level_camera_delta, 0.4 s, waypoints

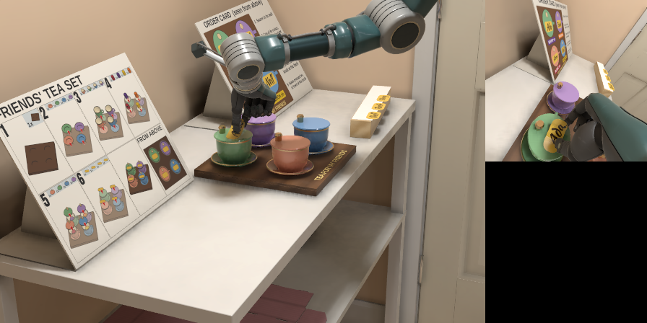R -12 543 1609, -20 96 17, 45 -7 89, 8, tips 15 30 124, 15 63 126, 7 43 74, -10 40 66, -21 39 60. Base. Camera 1433, -1 36 93, 100 2 0

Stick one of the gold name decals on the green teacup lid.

R502508502507495497501t500500500i499500500m500500500r500500500l500500500
